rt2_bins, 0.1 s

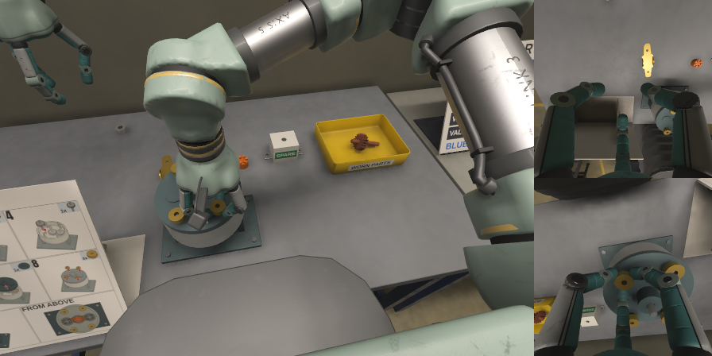R 352 26 168, -1 1 -100, 63 78 0, 21, tips 0 -17 146, 16 9 146, -17 10 145. L 589 274 290, 0 0 -100, 50 -87 0, 59, tips 0 37 147, 33 -19 147, -32 -19 147. Camera 100 -12 563, 60 -11 -79, -18 -98 0

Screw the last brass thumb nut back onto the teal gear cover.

0 128 128 127 128 128 128 244 128 128 128 128 128 128 128 128 128 128 128 128 128 128 128 150 128 128 128 128 128 128 128 128 128
